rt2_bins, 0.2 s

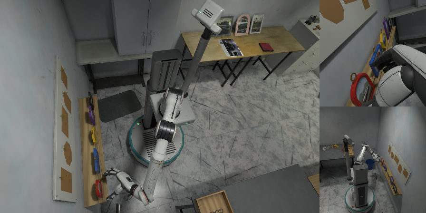R 454 -543 153, 0 -80 -60, -100 2 -2, 128, tips 21 -8 177, 30 141 178, 6 141 178, -18 141 173, -40 141 149. Base. Camera 642 -406 1419, -46 25 -85, 29 95 12

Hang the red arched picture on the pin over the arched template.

0 125 123 121 129 131 124 16 128 128 128 128 128 128 128 128 128 128 128 128 128 128 128 128 128 128
